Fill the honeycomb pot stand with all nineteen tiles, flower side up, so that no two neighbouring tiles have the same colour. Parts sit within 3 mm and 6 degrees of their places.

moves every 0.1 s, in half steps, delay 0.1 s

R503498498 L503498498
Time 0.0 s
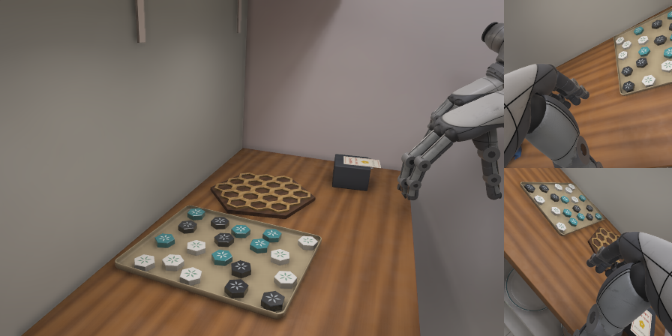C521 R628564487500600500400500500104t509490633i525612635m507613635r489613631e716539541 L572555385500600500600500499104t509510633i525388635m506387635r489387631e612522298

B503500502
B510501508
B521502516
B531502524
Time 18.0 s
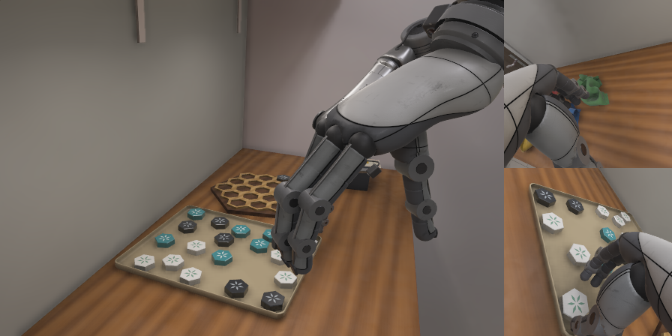C521 R537618459500600500409500458049t513518634i526583635m507584635r489544571e609514517 L523539323500600500595500532104t509510633i525388635m506387635r489387631e588507253

R500516497e492518499
R500508497e488508497
R496504495t501503500i500498500m500499500
R498502497t500502500i500495500m500495500
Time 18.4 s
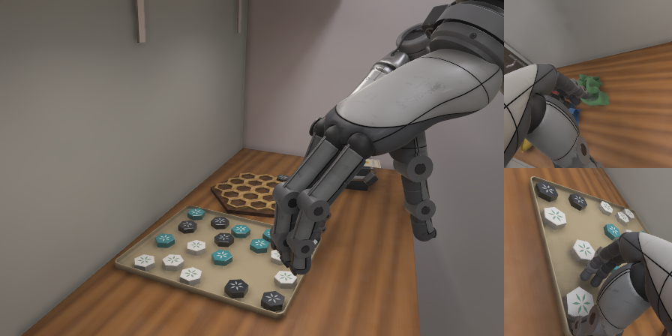C521 R535620458500600500409500458048t513518634i526582635m507583635r489544571e607516517 L523539323500600500595500532104t509510633i525388635m506387635r489387631e588507253

R503506498i500495500
R504504499i500495500m500496500
Ri500495500m500496500
Ri500495500m500496500
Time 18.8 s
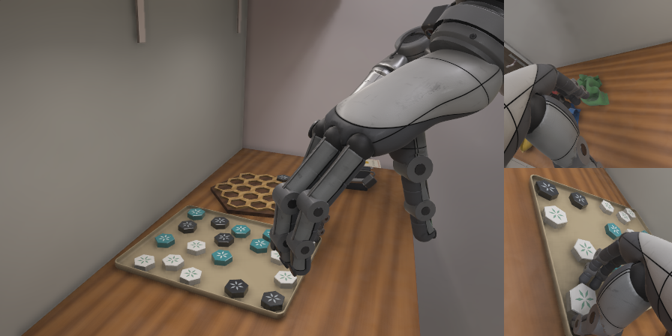C521 R535622458500600500409500458041t513520634i526576635m507578635r489544571e607518517 L522540323500600500595500532104t509510633i525388635m506387635r489387631e588507253

Ri500495500m500496500
R504496499i499499500m500496500
R504488499m500496501
R503478500m500495500
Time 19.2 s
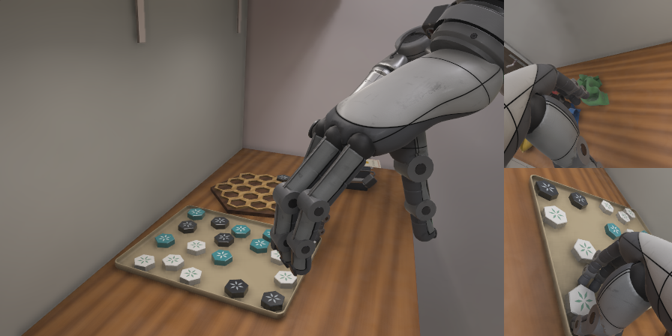C521 R535621458500600500409500458039t513518634i525573636m507573636r489544571e607517517 L522540323500600500595500532104t509510633i525388635m506387635r489387631e588507253

R502468503500504500500t501507499i500496499m500499499
R500464510500508500500t501511498i500495499m500498498r500500497
R497466530502518499500t501510498
R491472552500528500500t501509499i500495499m500496498r500500497
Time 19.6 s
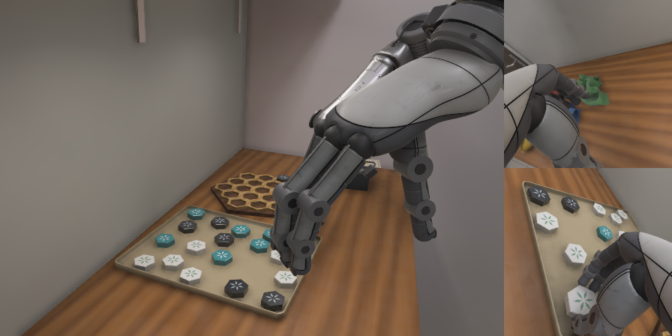C521 R535615461500600500407500464036t514521634i526573635m507574635r489544569e606508516 L522540323500600500595500532104t509510633i525388635m506387635r489387631e588507253

R489482568500534500500t500508499r500500497
R489488578500538500500t500508499i499495499r500500497
R487492582500540500500
R486496581501540502500t501509499m500496499r500501497
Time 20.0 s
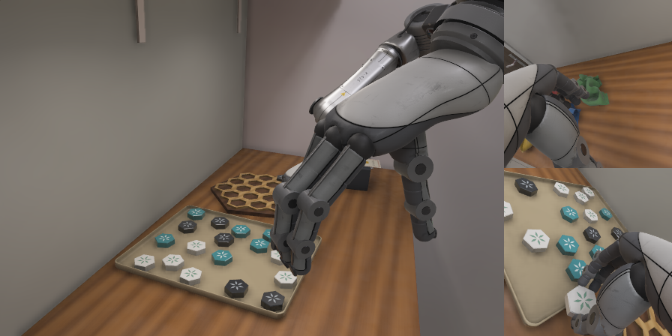C521 R532613477500600499401500489036t514520634i526572635m507573635r489544565e612506517 L522539323500600500595500531104t509510633i525388635m506387635r489387631e588507253

R485496579503540500500
R485496579503540500500
R485498579503538500500t501508499r500501498
R485498579501538502500
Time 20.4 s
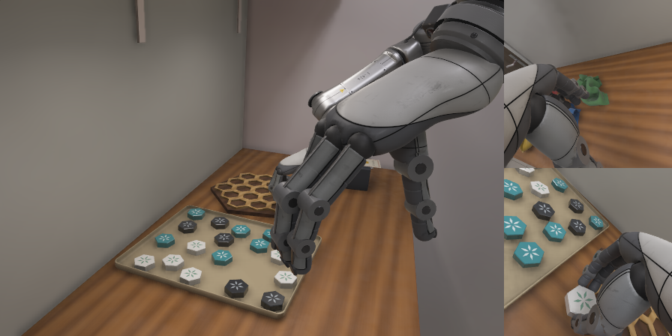C521 R528612494500600500402500517036t514520634i526572635m507573635r489545563e618512519 L522539323500600500595500532104t509510633i525388635m506387635r489387631e588507253

R486498581500540500500
R484496582502540499500
R485496579503540500500e496526501
R484496578501540502500
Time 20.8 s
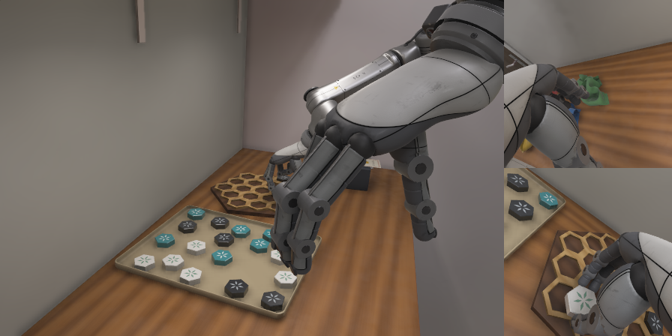C521 R525612511500600499411501545036t514520634i526572635m507573635r489545562e619515519 L522539323500600500595500532104t509510633i525388635m506387635r489387631e588507253

R485498579501538502500
R485498579503538500500
R485498579503540500500
R485496579503540500500
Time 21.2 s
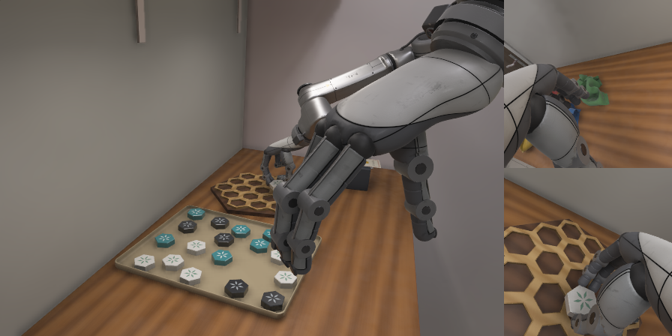C521 R521613528500600500427500568036t514520634i526572635m507573635r489545562e616519519 L522539323500600500595500532104t509510633i525388635m506387635r489387631e588507253

R486498578500538500500
R486500578500538500500
R485502579503538500500e470550490
R486504574503536500500
